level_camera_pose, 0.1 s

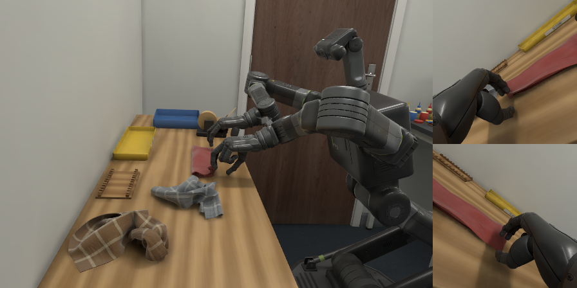R 27 402 1192, -42 91 -3, -90 -42 -5, 30, tips 15 24 124, 24 69 125, 6 70 125, -10 40 66, -21 39 59. L 42 402 982, -42 91 -2, 91 42 5, 30, tips 15 -24 124, 23 -69 126, 6 -70 125, -10 -40 66, -21 -39 59. Base. Camera 1231, 2 32 95, 100 -6 0
R507601548458591497410458495030t500500500i500500500m500500500r500500500l500500500 L511600495458591498591542505030t500500500i500500500m500500500r500500500l500500500 B500500500

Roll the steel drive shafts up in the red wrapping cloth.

R507600548458591497410458495030t500499500i500501500 L511600495458591498591542505031
